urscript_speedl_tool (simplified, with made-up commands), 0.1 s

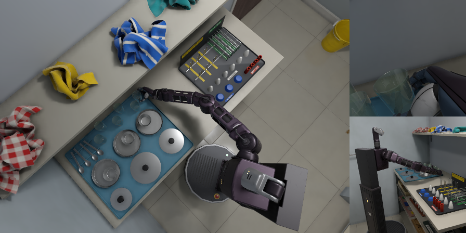R -228 1251 402, -78 50 -38, -44 0 90, 44, tips 13 8 105, 20 66 105, 5 64 106, -8 34 55, -17 33 50. Base. Camera 1290, 0 98 21, 100 0 0

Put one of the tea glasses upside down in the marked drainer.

speedl(in_tool([0.000, 0.000, 0.000, 0.00, 0.00, 0.00]), a=5)
rq_move(168)
set_thumb([0.000, 0.049, -0.010])
set_index([0.000, -0.023, -0.005])
set_middle([0.000, -0.021, -0.009])
set_ring([0.001, 0.000, -0.019])
set_little([0.005, 0.000, -0.015])
set_base([0.000, 0.000, 0.00])
